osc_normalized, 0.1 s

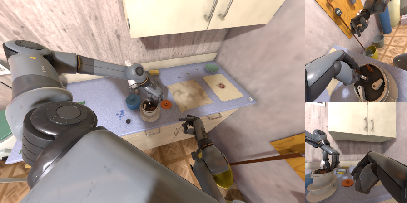R 403 19 139, 26 79 -55, 82 13 56, 0, tips 24 44 80, 23 47 124, 6 44 75, -13 40 67. L 444 213 128, -1 1 -100, -29 96 1, 4, tips 16 -37 123, 25 -58 125, 6 -57 124, -13 -40 64. Base. Head 30 54. Camera 113 37 644, 51 29 -81, 50 -87 0

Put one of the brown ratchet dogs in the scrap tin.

[0.000, 0.000, 0.000, 0.000, 0.000, 0.000, 1.00, 0.000, 0.000, 0.000, 0.000, 0.000, 0.000, 0.000, 0.000, 0.000, 0.000, 0.000, 0.000, 0.016, -0.001, 0.065, -0.001, 0.000, -0.116, 1.00, 0.000, 0.000, 0.000, 0.000, 0.000, 0.000, 0.000, 0.000, 0.000, 0.000, 0.000, -0.006, 0.000, 0.000, 0.000, 0.000, 0.000]
